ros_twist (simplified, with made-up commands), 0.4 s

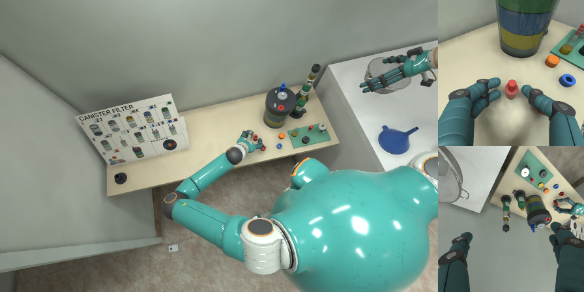R 379 -354 367, 51 28 -81, -47 88 0, 126, tips 0 -75 146, 12 74 147, -12 74 147. L 439 47 29, 43 -63 -64, -83 -57 0, 34, tips 0 26 145, 12 -25 146, -12 -25 146. Base. Camera 73 285 988, 38 -5 -93, -33 -94 -8

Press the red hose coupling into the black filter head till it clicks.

right_twist: {linear: {x: 0.000, y: 0.000, z: 0.000}, angular: {x: 0.00, y: 0.00, z: 0.00}}
right_gripper: {position: 0.126}
right_thumb: {thumb_x: 0.000, thumb_y: 0.000, thumb_z: 0.000}
right_index: {index_x: 0.000, index_y: 0.000, index_z: 0.000}
right_middle: {middle_x: 0.000, middle_y: 0.000, middle_z: 0.000}
left_twist: {linear: {x: -0.004, y: 0.000, z: -0.010}, angular: {x: 0.00, y: 0.00, z: 0.00}}
left_gripper: {position: 0.026}
left_thumb: {thumb_x: 0.000, thumb_y: -0.010, thumb_z: 0.000}
left_index: {index_x: 0.000, index_y: 0.009, index_z: 0.000}
left_middle: {middle_x: 0.000, middle_y: 0.010, middle_z: 0.000}
cmd_vel: {linear: {x: 0.000, y: 0.000}, angular: {z: 0.000}}
